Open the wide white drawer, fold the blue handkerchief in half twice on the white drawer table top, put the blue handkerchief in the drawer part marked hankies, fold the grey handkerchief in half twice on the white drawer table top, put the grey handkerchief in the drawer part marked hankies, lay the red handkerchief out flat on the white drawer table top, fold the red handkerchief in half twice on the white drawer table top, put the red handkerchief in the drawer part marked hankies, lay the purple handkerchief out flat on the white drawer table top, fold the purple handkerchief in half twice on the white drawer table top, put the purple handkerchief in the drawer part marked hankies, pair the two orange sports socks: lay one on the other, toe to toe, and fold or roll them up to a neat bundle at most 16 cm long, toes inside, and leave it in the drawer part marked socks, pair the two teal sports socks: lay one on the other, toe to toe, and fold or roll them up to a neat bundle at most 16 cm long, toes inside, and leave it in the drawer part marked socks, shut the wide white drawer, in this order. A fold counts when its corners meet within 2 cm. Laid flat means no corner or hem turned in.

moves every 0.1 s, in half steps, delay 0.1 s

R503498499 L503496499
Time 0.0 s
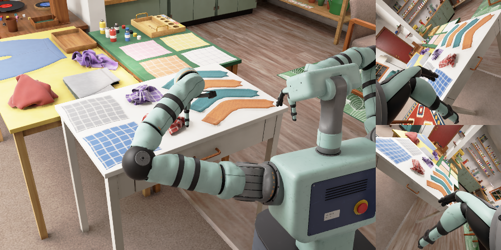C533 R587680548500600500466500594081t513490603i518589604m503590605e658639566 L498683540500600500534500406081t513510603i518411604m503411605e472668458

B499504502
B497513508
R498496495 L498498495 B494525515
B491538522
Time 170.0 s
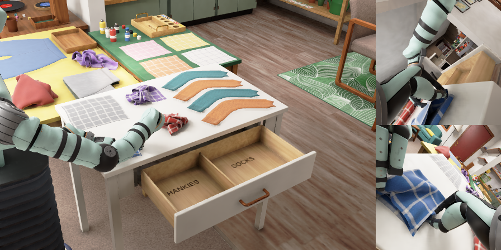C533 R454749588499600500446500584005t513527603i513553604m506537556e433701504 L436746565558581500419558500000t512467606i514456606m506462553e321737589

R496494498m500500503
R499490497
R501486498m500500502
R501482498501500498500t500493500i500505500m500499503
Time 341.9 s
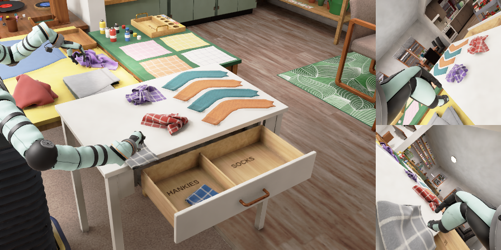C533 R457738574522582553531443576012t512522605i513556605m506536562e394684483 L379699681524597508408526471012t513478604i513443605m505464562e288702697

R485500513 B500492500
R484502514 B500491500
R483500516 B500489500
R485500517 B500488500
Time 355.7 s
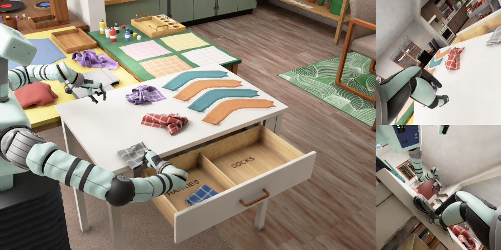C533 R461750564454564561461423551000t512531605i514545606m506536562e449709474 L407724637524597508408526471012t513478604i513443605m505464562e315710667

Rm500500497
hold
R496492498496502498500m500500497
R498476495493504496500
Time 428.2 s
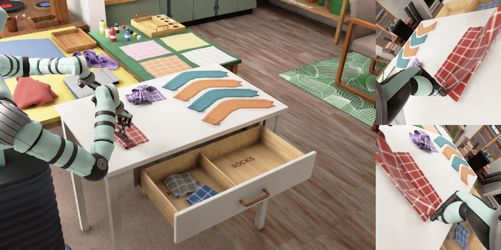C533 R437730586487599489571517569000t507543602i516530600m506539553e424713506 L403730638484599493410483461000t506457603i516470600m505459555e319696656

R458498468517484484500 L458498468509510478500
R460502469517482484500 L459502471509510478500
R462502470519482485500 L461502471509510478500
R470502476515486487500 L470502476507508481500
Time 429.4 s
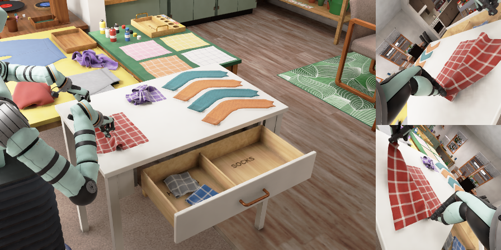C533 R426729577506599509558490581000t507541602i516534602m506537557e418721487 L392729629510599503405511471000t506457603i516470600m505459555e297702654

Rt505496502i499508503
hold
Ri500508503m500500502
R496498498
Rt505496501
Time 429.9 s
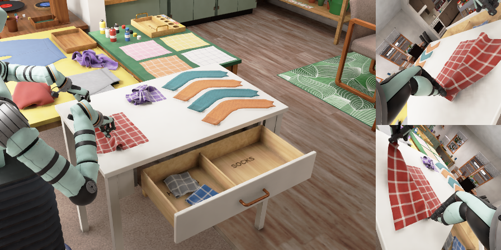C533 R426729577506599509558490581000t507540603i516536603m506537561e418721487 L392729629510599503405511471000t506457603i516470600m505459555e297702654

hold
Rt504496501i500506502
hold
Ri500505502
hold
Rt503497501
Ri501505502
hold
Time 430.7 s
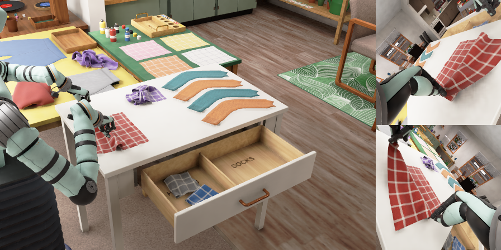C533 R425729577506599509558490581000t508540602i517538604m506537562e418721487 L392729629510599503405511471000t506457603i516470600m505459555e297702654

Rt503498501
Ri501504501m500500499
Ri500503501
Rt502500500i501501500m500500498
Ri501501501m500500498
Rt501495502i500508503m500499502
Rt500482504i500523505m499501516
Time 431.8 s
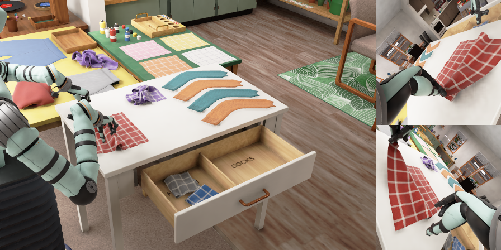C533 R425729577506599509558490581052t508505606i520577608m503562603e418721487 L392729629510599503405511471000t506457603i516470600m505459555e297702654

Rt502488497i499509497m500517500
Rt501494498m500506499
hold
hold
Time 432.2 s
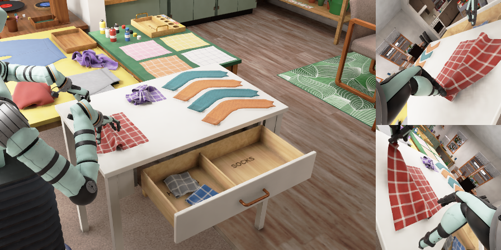C533 R425729577506599509558490581081t511489603i519586605m503589605e418721487 L392729629510599503405511471000t506457603i516470600m505459555e297702654

R496502496504496496500t501509502i500498500m500496500 L490502493504502493500
R492504494510490494500t501515502i499492500m500490500 L483506489504506487500
R487504494515486492500t501517502i499490500m500488500 L476508486504510479500
R487506494519484489500t501513500m500488500 L472512484506512474500
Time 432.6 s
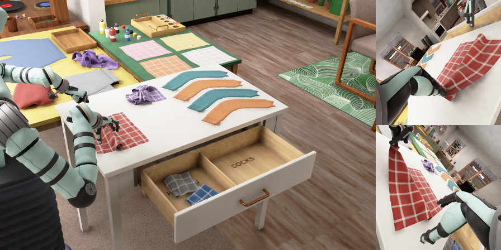C533 R425729577508599514553484583069t512499604i518580607m503583605e418721484 L390730628517598505405518474000t506457603i516470600m505459555e293702652

R486506493521482488500t500511500i500492499m500488500 L470518483507514472500
R487508494521482488500t500510500i500490500m500488500 L472520484505514471500
R489510495521484490500t500511500i500489500m500488500 L472522484505512471500
R489510495521484490500t500510500i500488500m500488500 L472526484505512471500
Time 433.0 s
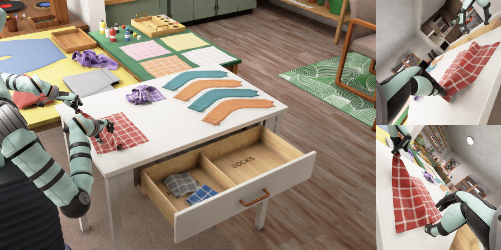C533 R423730576514594530540467585043t513513605i518569606m503568605e415721473 L385733625538592506409538485000t506457603i516470600m505459555e277704646

R487510494521484490500t500500499i500499500m500499500 L472528484504514470500
R487512494521486493500t501506499i500495499m500497499 L471530486502514470500
R489514495521486495500t500502500i500495500m500496500 L473534487502512470500
R489514495521486495500 L473540487501512471500
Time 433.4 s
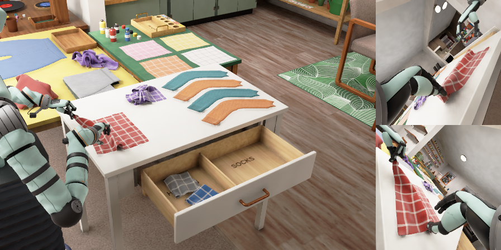C533 R421732576516587546528451583029t513520604i517561605m503561605e412721464 L380739622558582504418558495000t506457603i516470600m505459555e262707634

R491514496521486495500i500499500m500499500 L474544485501514471500
R492514498521488495500t500508498i500495498m500497499 L476544486501514471500
R492514498515490496500t500501500i500498500m500499500 L481536488500510478500
R493510496511492496500t500505499i500495500m500497500 L487526491498506486500
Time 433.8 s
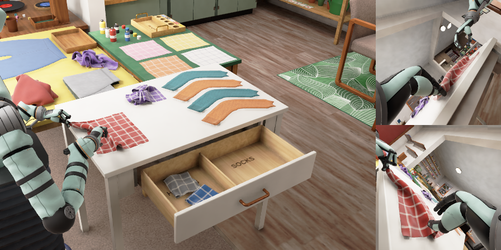C533 R419735576514579560518439577019t513524604i517555604m503557605e408721457 L375747620573568498432573503000t506457603i516470600m505459555e255715617

Rt501508498i500494499m500496499 L491514496499504493500
Rt500498500i500502500m500501500 L496506498
Rt500495501m500502500
hold
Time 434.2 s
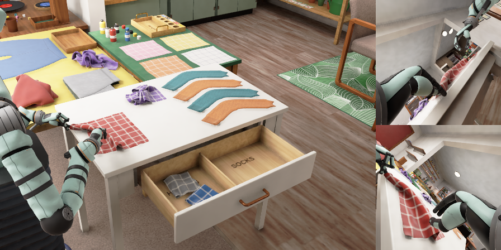C533 R419735576514577563515436575015t513527603i517553605m503555605e407721456 L374750619576565496436576504000t506457603i516470600m505459555e255717612

R496502498 Lt507504502i498488505m501503500
Lt507506502m501504502
Lm500504504
Lt508482493i502513493m500502501
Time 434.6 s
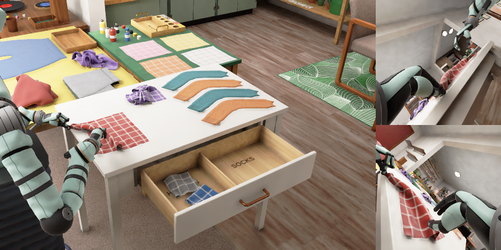C533 R419735576514577563515436575022t513522604i517556605m503557605e407721456 L374749619576565496435576504000t506460604i515464603m505463557e255717612

Lm500500498
Lt508483494
Lm500500498
Li502509495m500500498
hold
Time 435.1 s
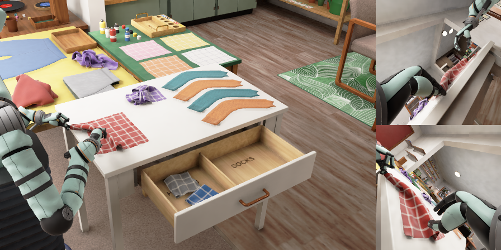C533 R419735576514577563515436575022t513522604i517556605m503557605e407721456 L374749619576565496435576504000t506458603i516468601m505460556e255717612

Lt506506501i498490504m500503500
Li499489504m500503503
Lm500503504
Lt506496499i501501500m500501503
Lt507489497i502508496m501500500
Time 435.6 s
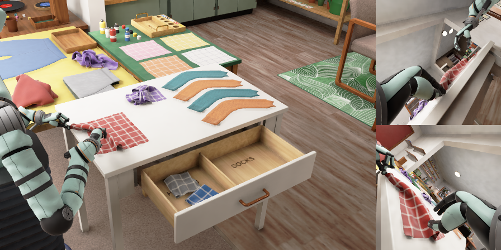C533 R419735576514577563515436575022t513522604i517556605m503557605e407721456 L374749619576565496435576504000t507460603i516464603m505463559e255717612

Lt507484494i502512493m500500497
hold
Lt508485495m500500497
Lt507486495
Lt506490497i500501500m500500498
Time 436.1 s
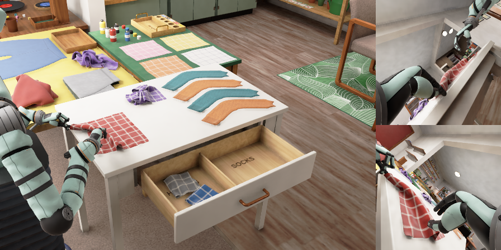C533 R419735576514577563515436575022t513522604i517556605m503557605e407721456 L374749619576565496435576504000t507457602i516469600m505462558e255717612

Lt505507501i498488505m500500498
Lt505508501i499488505m500501499
Lt505499499i501500500m500502500
Lt506490497i501508496
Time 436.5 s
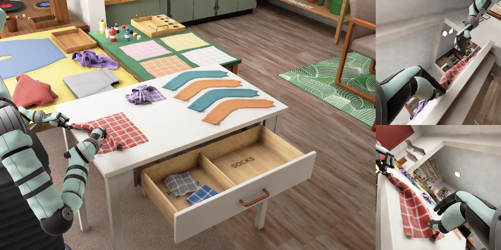C533 R419735576514577563515436575022t513522604i517556605m503557605e407721456 L374749619576565496435576504000t507460602i516464603m505462557e255717612

Lt507484495i502513493m500501499
Lm500500498
Lt507486495
Lt507486495m500500498
Lm500500498
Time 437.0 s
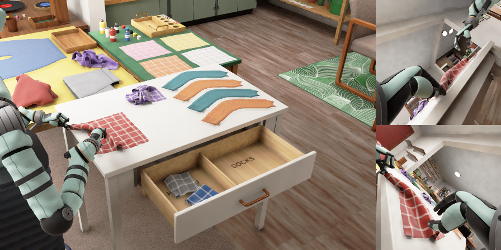C533 R419735576514577563515436575022t513522604i517556605m503557605e407721456 L374749619576565496435576504000t507457602i516468601m505462556e255717612

Lt505507501i498490504m500501500
Li499489504m500502502
Lt505508501m500502504
Lt506494499i501504498m500501503
Lt507487497i502510495m500500499
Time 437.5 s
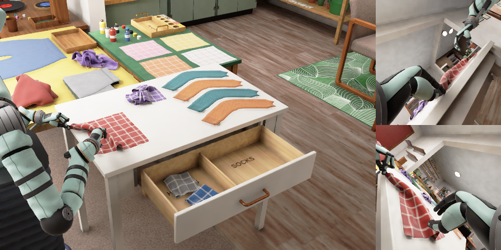C533 R419735576514577563515436575022t513522604i517556605m503557605e407721456 L374749619576565496435576504000t507460602i515464603m505463558e255717612

Lt507484495i502512493
Li502510494
Lt507486495m500500497
Lt507486495
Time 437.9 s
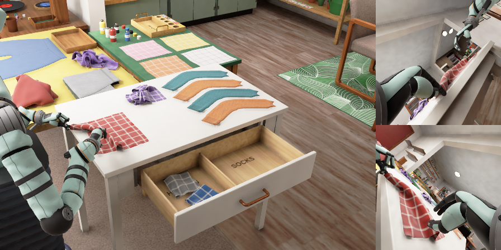C533 R419735576514577563515436575022t513522604i517556605m503557605e407721456 L374749619576565496435576504000t507457602i516469601m505462558e255717612

Lt506498499i500496502
Lt505505500i499491504m500500498
Lm500501499
Lt505504500m500502500
Lt505495500i501502500m500502501
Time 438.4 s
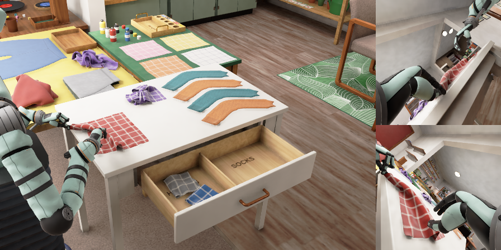C533 R419735576514577563515436575022t513522604i517556605m503557605e407721456 L374749619576565496435576504000t507458601i516465603m505462556e255717612

R497506510 Lt506489498i502508496m500501500
R496516530502500501500 Lt506486496i502510494m500500498
R495526538
R495532533 Lt507486495m500500498
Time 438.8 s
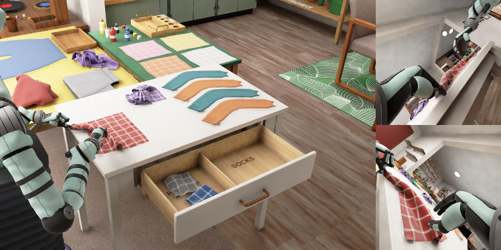C533 R419739581513576563516435575022t513522604i517556605m503557605e406724461 L374749619576565496435576504000t507457602i516469601m505462556e255717612

R496530522 Lt506496497i500499501m500500498
R496528507 Lt505503500i499492504m500500498
R496524498 Lt505505501i500492503
R497522496 Lt504508503i499490503m500502502
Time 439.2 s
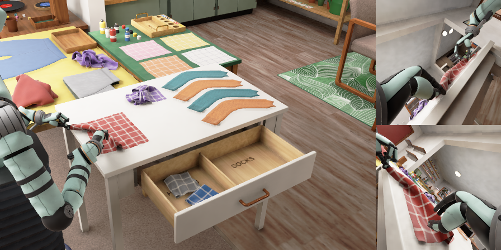C533 R418744585513576563516435575022t513522604i517556605m503557605e404726464 L374749619576565496435576504000t507457601i516466603m505462555e255717612

R497518496 Lt505493499i501505497
R497512496 Lt507486496i503511494m500501501
R498506499 Lt507484495i502511493m500500498
R498504499
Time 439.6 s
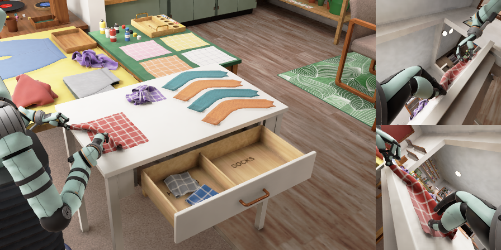C533 R418747584513576563516435575020t513524604i517556605m503557605e403727464 L374749619576565496435576504000t507457602i516468601m505463557e255717612

Li502507496m500500498
Rt499497501 Lt507489496i501501500m500500498
Lt506500498i500495503m500500498
Rt499496501 Lt505505500i500491504
Lt505509501i500489504m500502501
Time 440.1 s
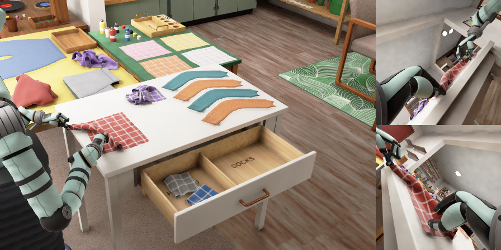C533 R418747584513576563516436575020t513524604i517556605m503557605e403727465 L374749619576565496436576504000t507457601i516466602m505461555e255717612

Rt499495501 Lm500502504
Lt505493499i501505497
Rt499494501 Lt506486497i502511494m501500500
Lt506485496i502511494m500500497
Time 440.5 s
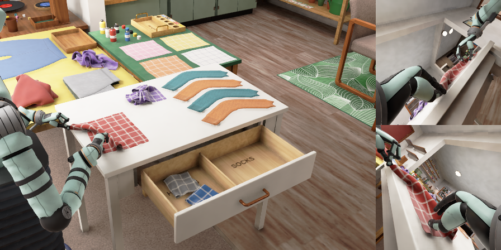C533 R418747584513576563516436575020t513524604i517556605m503557605e403727465 L374749619576565496436576504000t508457602i517467602m505463558e255717612

R496504496 Li501509495
R492504489t500493501 Lt506487495i502508495m500500498
R488502483t500493501 Lt505505502i499489504m500500498
R487502478t500492501 Lt505508502i499488505m500501500
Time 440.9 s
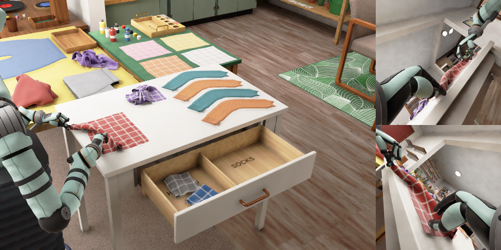C533 R417747583513576563516436575020t512524604i517556605m503557605e402727464 L374749619576565496435576504000t507457602i516468601m505462557e255717612

R486504475 Lt505505501i500492503m500502502
R486504475 Lt506499500i501501500
R487504478 Lt506490498i502507497m500501500
R487504478t501492501 Lt506485496i502511494m500500498
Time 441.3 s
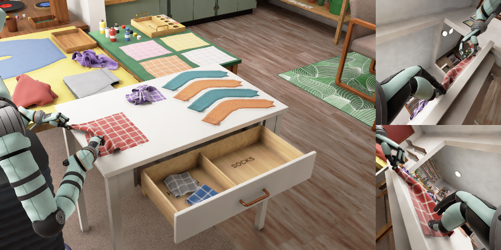C533 R415747579513576563516435575021t512523604i517556605m503557605e399727459 L374749619576565496436576504000t508458602i516465602m505464558e255717612

R486506475 Lt507485495
R486504475 Lm500500498
R487504480 Lt508484494m500500498
R491504487
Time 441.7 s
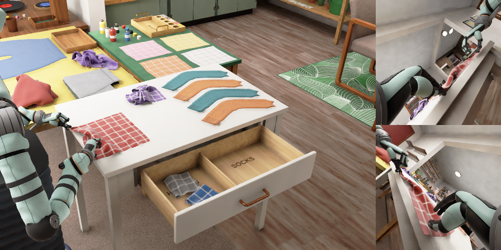C533 R412747574513576563516435575021t513523604i517556605m503557605e396726455 L374749619576565496436576504000t507457603i516468601m505462557e255717612

R494506490 Lt506506501i498490504m500502499
Lm500503502
Li499490504m500503503
Rt500491501 Lt506499500i500498502m500501499
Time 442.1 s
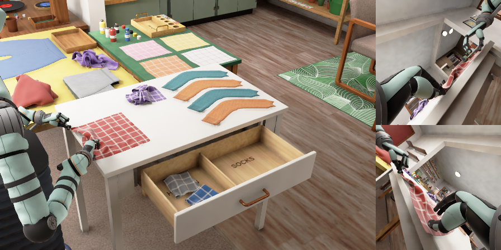C533 R411747573513576563516435575021t513523604i517556605m503557605e395725453 L374749619576565496435576504000t507458602i516466602m505463558e255717612

Lt505501501i500496502
Rt500491502
Lt505506502i500492503m500500501
Lt504505502m500500503
Rt500490501 Lt504505502m500500504
hold
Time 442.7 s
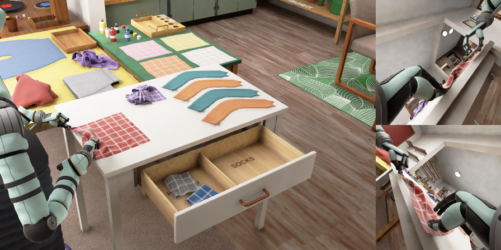C533 R411747573513576563516435575021t513523605i517556605m503557605e395725453 L374749619576565496436576504000t507460602i516463604m505463558e255717612

Lm500500502
Li500495502
Rt500489501 Lt503504501
hold
Li501495502
Lt503502501i501496502
Lt503498500i501502499
Lt504489498i501510496m500500498
Rt500489501 Lt505483495i502514493m500500497
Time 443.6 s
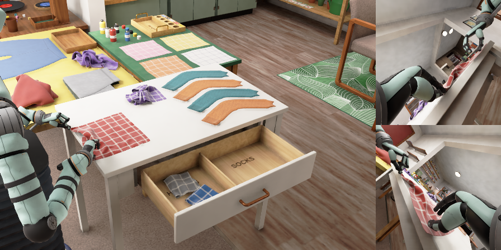C533 R411747573513576563516435575021t513523604i517556605m503557605e395725453 L374749619576565496435576504000t508460602i517463604m505463562e255717612

L495498497t506484495
R498506495t500488501 L488494496498500499500m500500497
R496504494 L487492496t505506501i499489504
R496504494t499488501 L487492494t505507501i500489504m500501499
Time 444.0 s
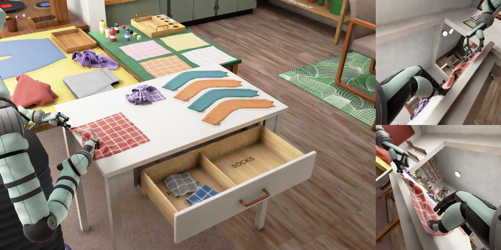C533 R411747573513576563516435575021t513523604i517556605m503557605e395725453 L373749619576564496436576503000t506457603i516468601m505462560e254716612

R496506494 L489496495501500498500t505507501i500490504m500502500
Lt505502500i501496502
Lt504501500m500501500
Lm500500499
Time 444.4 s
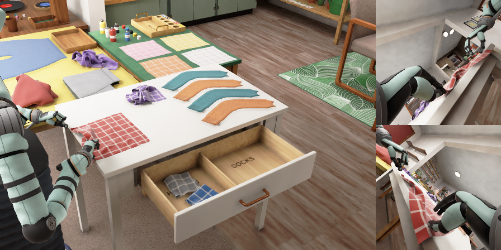C533 R411746572513576563516435575022t512522604i517556605m503557605e394725452 L371747618577564496436577503000t507460602i516462604m505463559e252715610

Lt503503501i500495502
Lm500500501
Rt500490501
Li501497501
hold
Lt503501500i501498501m500500499
Lt502501500i501497501
L495506497t502508502i500491503
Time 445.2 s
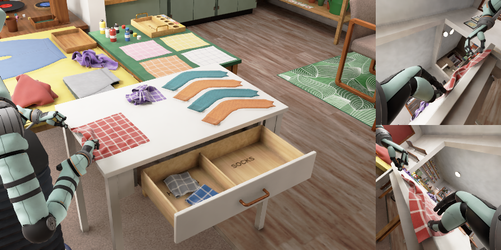C533 R411746572513576563516435575022t513522604i517556605m503557605e394725452 L371747618577564496436577503000t508460601i517462604m505464559e252715611

L492512498t501521503i499481505m500500502
L489512499t501527502i499471504m500500503
L487512498t501522501i498477501
L484510496t502512500i499485499
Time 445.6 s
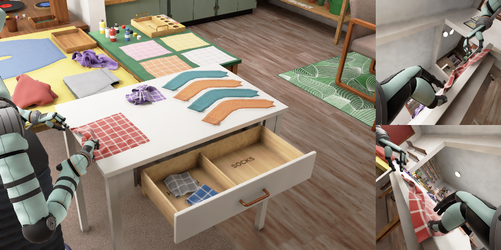C533 R411746572513576563516435575022t513522604i517556605m503557605e395725452 L370749618577564496436577504014t509480604i517443608m505464561e252716609

L482506496i498492498
L484504496
L484502496t501500500i498499498
L484502496
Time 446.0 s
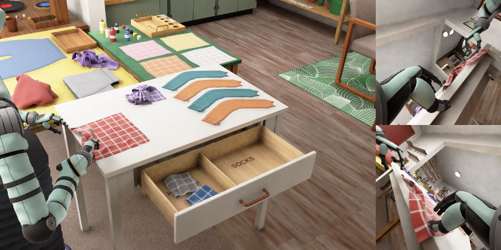C533 R411746572513576563516435575022t513522604i517556605m503557605e395725452 L367750618577564496436577504027t511488604i514433607m505464562e250714608

L483502498
L483500498t501499501i499501500
L483500498i499501500
L483500498
